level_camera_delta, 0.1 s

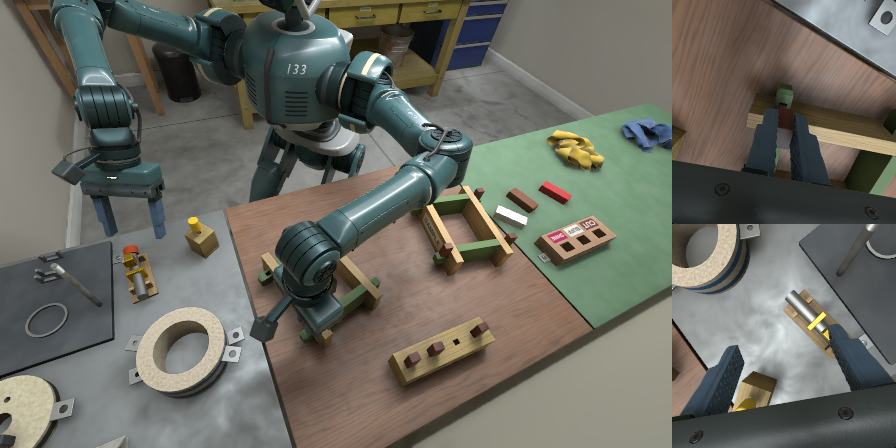R -325 481 350, 1 91 -41, -100 1 1, 76. L -7 529 211, 0 100 0, -63 0 78, 12. Base. Camera 634, 6 78 63, 100 -8 0

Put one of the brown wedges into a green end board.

R500500500500500500500 L502514500501500499488 B500500500
